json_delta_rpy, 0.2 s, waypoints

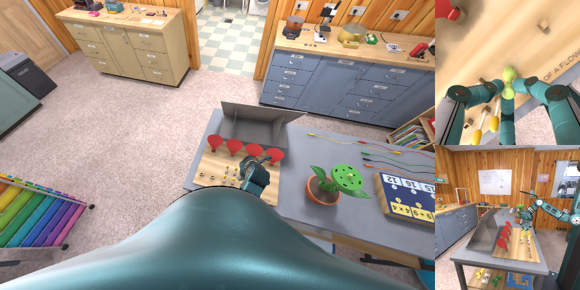R 378 -132 95, 8 -4 -100, -100 -2 -8, 13, tips 0 -14 153, 14 8 152, -13 7 153. Base. Camera 99 2 819, 53 2 -85, 3 -100 0

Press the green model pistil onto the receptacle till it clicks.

{"arm": {"position": {"x": 0.1, "y": -0.1, "z": -0.3}, "grip": 0.12, "thumb": {"thumb_x": 0.0, "thumb_y": 26.6, "thumb_z": -18.0}, "index": {"index_x": -32.5, "index_y": -18.5, "index_z": -26.5}, "middle": {"middle_x": 32.6, "middle_y": -19.0, "middle_z": -28.1}}, "base": {"forward": 0.2, "left": 0.0, "turn_left": -0.1}}
